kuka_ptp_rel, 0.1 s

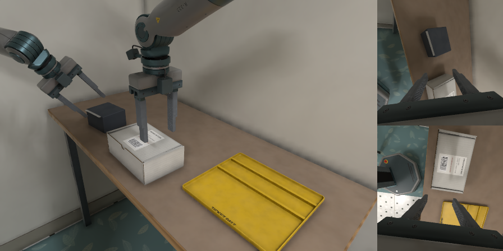R joints 97 36 -125 113 -98 60 9, 532 -197 174, 1 0 -100, 93 -35 2, 80. L joints 64 42 -94 120 26 -65 -20, 606 126 159, 57 -22 -79, 74 -28 61, 80. Torso joints 842. Base. Camera 33 -536 502, 80 40 -46, 46 -89 4

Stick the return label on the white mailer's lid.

R: PTP_REL {A1 0.38, A2 1.10, A3 -0.11, A4 0.50, A5 0.53, A6 0.18, A7 -0.96}
L: PTP_REL {A1 0.00, A2 0.00, A3 -0.01, A4 -0.05, A5 0.02, A6 0.05, A7 -0.02}
